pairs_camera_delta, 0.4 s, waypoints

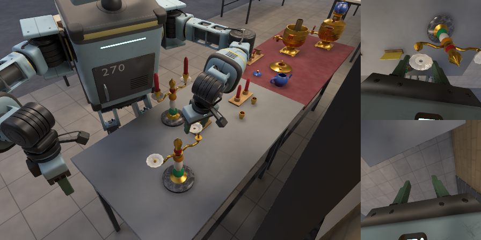R -307 164 594, 0 74 67, 62 53 -58, 54. L 52 25 802, -12 55 82, -87 33 -35, 57. Base. Camera 1565, 0 -73 -68

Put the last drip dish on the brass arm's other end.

R: rotation rx=+0.0 ry=+0.0 rz=+0.1 | L: position x=+16 y=+15 z=+10 rotation rx=+0.4 ry=+0.0 rz=+0.2 grip=-8 | base forward=+0 left=+0 turn_left=+0.0
